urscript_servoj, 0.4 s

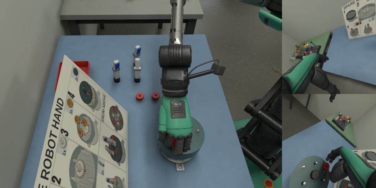R joints 114 53 -106 97 106 -48 -15, 571 -149 120, 1 -1 -100, 60 80 0, 32, tips 15 23 124, 24 70 126, 6 70 125, -10 41 66, -21 40 59. L joints 86 49 -51 112 59 -98 50, 542 178 242, 0 0 -100, -100 0 0, 96, tips 15 12 123, 21 -106 124, 4 -106 125, -12 -107 122, -28 -104 102. Torso joints 196. Base. Camera 849 8 686, -42 -46 -78, -75 66 2
servoj([1.9942, 0.9244, -1.8588, 1.6888, 1.8445, -0.8305, -0.2557]) # right
rq_move(170) # right
set_thumb([0.015, 0.023, 0.124]) # right
set_index([0.024, 0.070, 0.126]) # right
set_middle([0.006, 0.070, 0.125]) # right
set_ring([-0.010, 0.041, 0.066]) # right
set_little([-0.021, 0.040, 0.059]) # right
servoj([1.4976, 0.8495, -0.8839, 1.9537, 1.0357, -1.7061, 0.8659]) # left
rq_move(0) # left
set_thumb([0.015, 0.012, 0.123]) # left
set_index([0.021, -0.106, 0.124]) # left
set_middle([0.004, -0.106, 0.125]) # left
set_ring([-0.012, -0.107, 0.122]) # left
set_little([-0.028, -0.104, 0.102]) # left
set_torso([0.196])
set_base([0.000, 0.000, 0.0000])

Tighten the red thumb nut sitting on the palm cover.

servoj([1.7319, 0.6877, -1.5164, 1.2054, 2.1489, -1.4109, -1.3002]) # right
set_thumb([0.014, 0.023, 0.124]) # right
set_middle([0.006, 0.071, 0.125]) # right
set_little([-0.021, 0.039, 0.060]) # right
servoj([1.4995, 0.8497, -0.8821, 1.9533, 1.0376, -1.7075, 0.8648]) # left
set_torso([0.195])
